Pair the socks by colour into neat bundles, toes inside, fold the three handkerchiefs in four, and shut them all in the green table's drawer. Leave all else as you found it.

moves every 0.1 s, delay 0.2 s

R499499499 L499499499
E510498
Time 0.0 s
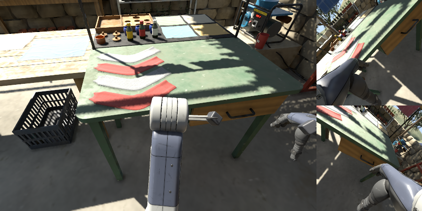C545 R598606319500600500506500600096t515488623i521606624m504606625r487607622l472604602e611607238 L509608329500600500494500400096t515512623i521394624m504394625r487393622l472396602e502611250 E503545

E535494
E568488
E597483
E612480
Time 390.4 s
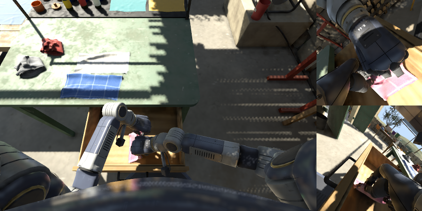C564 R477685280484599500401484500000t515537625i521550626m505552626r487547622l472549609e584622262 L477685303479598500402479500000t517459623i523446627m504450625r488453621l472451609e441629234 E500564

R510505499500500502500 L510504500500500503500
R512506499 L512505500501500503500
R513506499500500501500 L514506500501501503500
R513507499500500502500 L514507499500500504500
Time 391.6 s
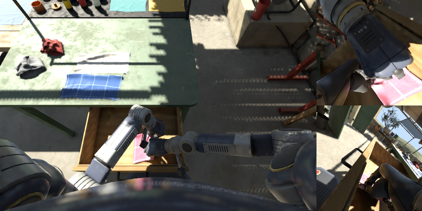C564 R493696280481598500402481500000t515537625i521550626m505552626r487548622l472549609e593610278 L492696303465594500406465500000t517459623i523446627m504450625r488453621l472451609e444630244 E500564

R507509500e504506486 L506508500500500501500
R507510499e508515465 L506508499500500502500
R506509498e505514464 L507509498
R505508498e501510473 L506509499501500501500
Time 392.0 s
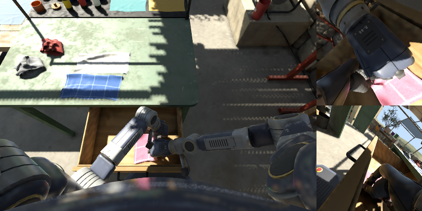C564 R496700280481598500402481500000t515537625i521550626m505552626r487548622l472549609e594610275 L496700303462593500407462500000t517459623i523446627m504450625r488453621l472451609e446631246 E500564

R504507500e500507482 L505508500
R502504500e500504491
Re500501498 L500501500
R500500499
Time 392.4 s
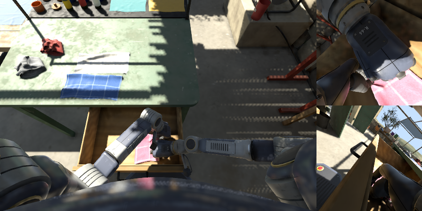C564 R498704280481598500402481500000t515537625i521550626m505552626r487548622l472549609e594614267 L498704303461592500408461500000t517459623i523446627m504450625r488453621l472451609e447631248 E500564

hold
hold
Rt505538481m499490494
Rt504529487i498487494m499495496r500504500l499504500 Lt501477489i497516493m500503497r499496501l499496501
Rt502508496i499503499m499506499r500513501l498513501 Lt499497498i498500498m500492500r500489501l498488501
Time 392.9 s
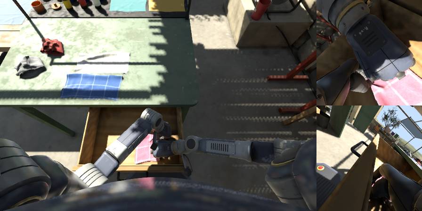C564 R498704280481598500402481500000t515537625i521550626m505552626r487548622l472549609e594614267 L498704303461592500408461500000t517459623i523446627m504450625r488453621l472451609e447631248 E500564

Rt501490499i500510499m501511499r500517501l499520501 Lt498514501i499488499m500485500r500485501l500482500
Rt501486500i502516500m501513500r500517500l500515500 Lt499518501i500485500r500481501
Rt501483501i501517500m500513501l501507499 Lt499519501i500486499m500487500r500488499
Rt500492501i501510500m500507501l501504499 Lt500508501i500494500m500494501l501494499
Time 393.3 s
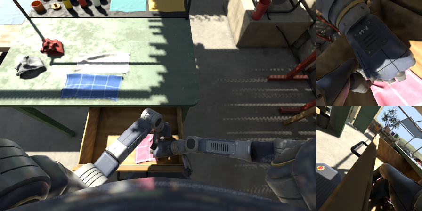C564 R498704280481598500402481499003t514539623i520555625m504557625r487559623l471560610e594614267 L498704303461592500408461500002t516459623i521443626m504443624r487443622l471441610e447631248 E500564

Rt500498500i500502500 Li500500499l501496500
Rt500501500 Lt500499500r500499500
Lm500501500
Rt500501500 Lt500499500
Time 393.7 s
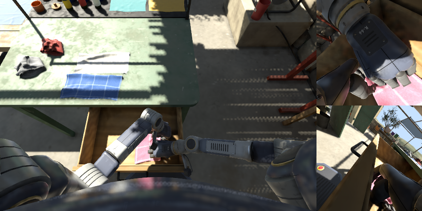C564 R498704280481598500402481500030t515524624i521569625m504569626r487569622l472570609e594614267 L498704303461592500408461500030t515476625i521431625m504431625r487431621l472429609e447631248 E500564

hold
hold
hold
R499500499
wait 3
R501494499e503493513 L501493499500500499500
R503488499500500499500e506486524 L503486499500500497500
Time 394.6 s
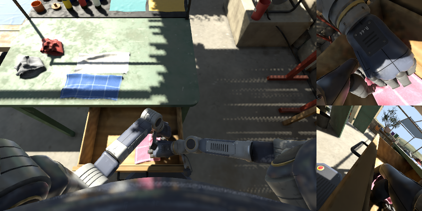C564 R498704280481598500402481500029t515525624i521569626m504569626r487569622l472570609e594614267 L498704303461592500408461500028t515475625i521431625m504432625r487431621l473429609e447631248 E500564

R503483499500500498500e507485522 L502481500500500495500
R501480499500500498500e507488512 L500479499500500494500
R499478499500500497500e509496491 L499479499500500493500
R499478499500501497500e508503477 L499479499500500492500
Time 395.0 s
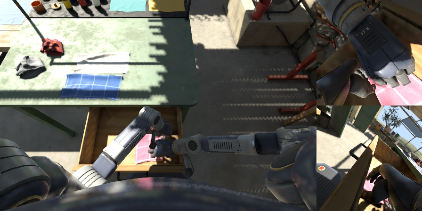C564 R499697279483599500401483499029t515525624i521569626m504569626r487569622l472570609e597608275 L499697303467595500405467500028t515475625i521432625m504432625r487431621l473429609e445631245 E500564

R500482500500501497500e506504479 L499482499500500492500
R500486500500500498500e503503487 L499486499500500494500
R499492500e501501494 L499493500500500497500
R499497500e500500499
